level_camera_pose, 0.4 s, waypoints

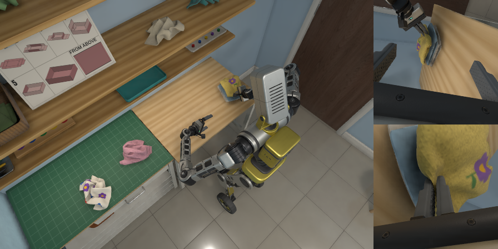R 352 1471 1128, -27 74 61, -31 -67 68, 5. L 110 1386 821, 73 31 61, -23 95 -20, 110. Base. Camera 2303, -2 86 50, 100 3 0
R588868532473574561469433568005 L527846455573531561477595480110 B500500500

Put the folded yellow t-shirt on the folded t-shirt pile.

R589869530473574561469433568000
